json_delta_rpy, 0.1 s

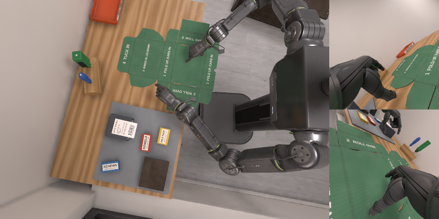R 403 -260 853, 2 1 -100, 88 47 2, 60, tips 13 -10 103, 13 87 104, 5 37 63, -8 33 56, -18 33 50. L 578 -51 919, 48 -39 -79, -61 50 -61, 41, tips 13 -2 104, 13 -76 105, 5 -37 63, -8 -34 55, -18 -32 50. Base. Camera 564 171 1865, -1 -13 -99, -100 -6 2

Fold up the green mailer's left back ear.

{"right": {"position": {"x": -1.8, "y": -0.3, "z": -7.8}, "grip": 0.75}, "left": {"position": {"x": -0.7, "y": 1.3, "z": 0.4}, "rotation": {"roll": -0.4, "pitch": 0.0, "yaw": -3.5}}}
